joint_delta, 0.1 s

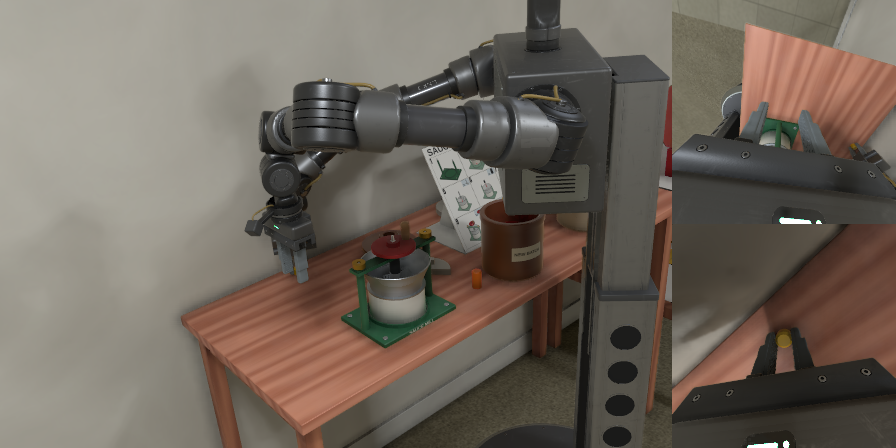R joints 79 -3 -133 38 -59 15 -146, 645 -183 821, 6 -19 -98, -95 -31 0, 21. L joints 109 26 -119 99 -67 13 27, 542 220 1042, 0 0 -100, 71 -70 0, 44. Torso joints 822. Base. Camera 218 1382 1707, 17 -89 -43, -98 -14 -11

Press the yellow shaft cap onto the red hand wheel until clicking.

R537527545593465457560481 L500500500501500500501500 B500500500
